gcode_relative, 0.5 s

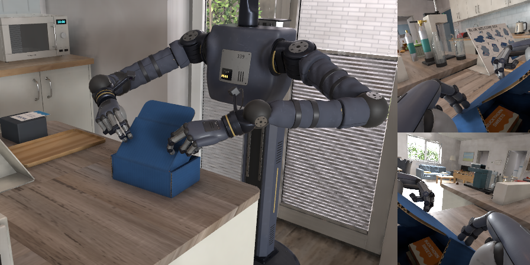R 586 -33 984, -9 62 -78, 76 55 34, 39, tips 15 20 124, 23 74 126, 6 74 125, -10 40 66, -22 39 60. L 564 150 984, 7 -61 -79, -87 35 -34, 39, tips 14 -20 125, 23 -74 125, 6 -74 125, -10 -40 66, -21 -39 60. Base. Camera 1328 833 1379, -73 -60 -32, -64 77 2

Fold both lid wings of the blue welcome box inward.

T1 G91 G1 X-7.5 Y-3.2 Z-1.7 A-4.4 B12.5 C7.2 S37.6
T1 M100 (thumb) -1.2 -0.6 0.2
T1 M100 (middle) 1.1 -0.2 0.1
T2 G91 G1 X-8.7 Y0.0 Z-2.3 A0.8 B12.9 C-7.3 S37.8
T2 M100 (thumb) -0.4 0.9 0.1
